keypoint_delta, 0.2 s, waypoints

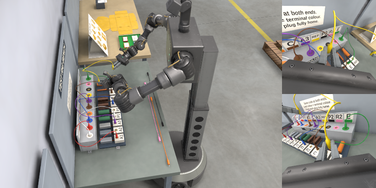R -242 1311 1735, -71 31 -63, -66 -1 75, 12. L -316 1241 1465, -74 46 49, 55 0 84, 12. Base. Camera 1494, -1 68 73, 100 2 0

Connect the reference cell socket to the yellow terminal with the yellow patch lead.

R484537483476497526495497511 L448524526481495477497495495 B500500500
